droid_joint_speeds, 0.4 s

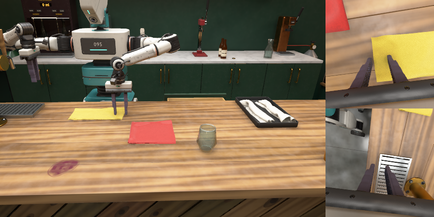R joints 98 72 -74 126 106 -107 -38, 336 -305 1081, 0 0 -100, 100 7 0, 30. L joints 102 40 -111 109 95 -74 71, 427 167 934, 0 0 -100, 7 -100 0, 45. Torso joints 400. Base. Camera 1569 420 1463, -91 -2 -40, -3 100 1

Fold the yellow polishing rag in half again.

[0.00, 0.00, 0.00, 0.00, 0.00, 0.00, 0.00, 0.77, 0.00, -0.01, 0.00, 0.00, -0.01, 0.00, 0.01, 0.70, 0.000, 0.000, 0.000, 0.000]
